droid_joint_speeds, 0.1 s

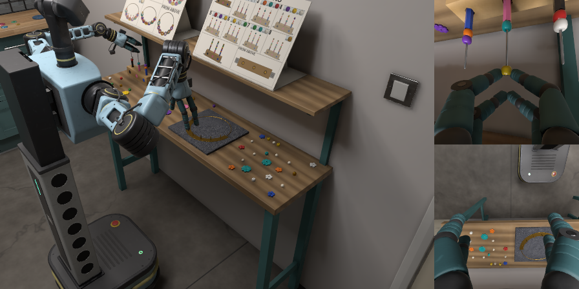R joints 66 110 -29 136 124 -109 -54, 251 -350 1072, 0 0 -100, 0 100 0, 112, tips 19 -66 131, 19 66 131, -19 66 131, -19 -66 131. L joints 40 86 -41 89 -72 34 65, 596 473 982, 81 -24 -54, 28 96 -1, 9, tips 18 12 131, 19 -13 131, -19 -6 129, -19 8 129. Torso joints 636. Base. Camera -359 -1208 1706, 55 60 -58, 74 -67 1

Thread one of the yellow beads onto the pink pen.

[0.00, 0.00, 0.00, 0.00, 0.00, 0.00, 0.00, 0.00, 0.000, 0.000, 0.000, 0.000, 0.000, 0.000, 0.000, 0.000, 0.000, 0.000, 0.000, 0.000, -0.07, -0.03, -0.04, -0.02, 0.03, -0.10, -0.07, 1.00, 0.000, 0.000, 0.000, 0.000, 0.000, 0.000, 0.000, 0.000, 0.000, 0.000, 0.000, 0.000, 0.000, 0.000, 0.000, 0.00]
